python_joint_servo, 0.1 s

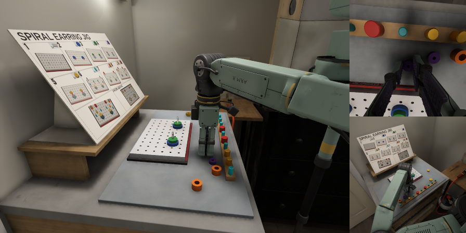R joints -76 98 79 129 77 93 122, 584 68 29, 0 0 -100, -8 100 0, 19. Torso joints 618. Base. Camera 601 588 345, 14 -91 -38, -99 -14 -1
arm.servo_j([-1.333, 1.712, 1.375, 2.247, 1.337, 1.631, 2.125])
arm.gripper.move(0.019)
torso.move(0.618)
base.move(0.000, 0.000, 0.000)

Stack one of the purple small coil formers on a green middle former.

arm.servo_j([-1.333, 1.714, 1.369, 2.245, 1.331, 1.634, 2.125])
arm.gripper.move(0.000)
